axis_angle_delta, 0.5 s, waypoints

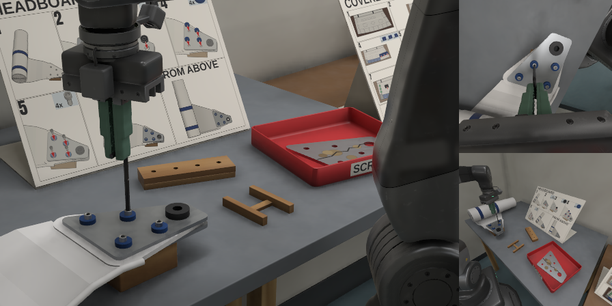R 297 289 161, 0 -1 -100, -78 -62 0, 4. Base. Camera -519 575 530, 81 -43 -40, -47 -88 1

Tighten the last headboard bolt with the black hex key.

position: 1.7 0.3 0.1; rotation: 0.01 0.00 -1.00 59.1; gripper: 0.0
base: 0.0 0.0 0.0
